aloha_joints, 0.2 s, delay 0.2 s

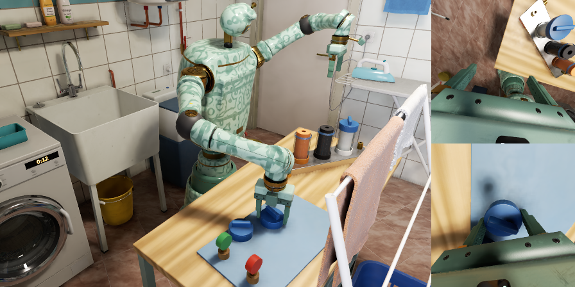R joints 86 58 -86 70 -123 97 60, 548 -455 878, 0 1 -100, 97 23 0, 73. L joints 140 43 -111 93 160 -119 87, 484 246 1168, 0 0 -100, 0 -100 0, 110. Torso joints 296. Base. Camera 836 -1160 1539, -51 72 -47, 82 58 -1
[2.442, 0.753, -1.937, 1.630, 2.789, -2.084, 1.521, 1.00, 1.497, 1.007, -1.495, 1.225, -2.155, 1.694, 1.041, 0.66, 0.296, 0.000, 0.000, 0.000]

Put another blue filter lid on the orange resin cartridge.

[2.442, 0.754, -1.937, 1.631, 2.789, -2.084, 1.521, 1.00, 1.549, 1.022, -1.504, 1.291, -2.172, 1.756, 1.029, 0.57, 0.296, 0.000, 0.000, 0.000]
